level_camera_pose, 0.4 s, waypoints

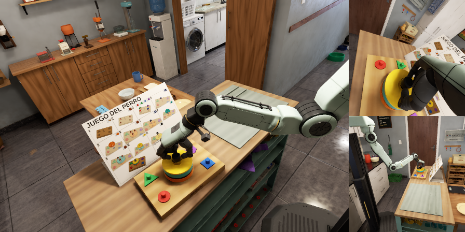R -70 582 507, 0 100 1, -100 0 3, 22, tips 22 28 129, 22 84 131, 8 52 88, -13 49 79. Base. Camera 1590, -8 59 80, 99 13 0
R483645377500600501400500503022t500500500i500500500m500500500r500500500 B500500500

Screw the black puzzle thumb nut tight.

R482645376500600500413500451020t500502500i500498500m500500501r500500501
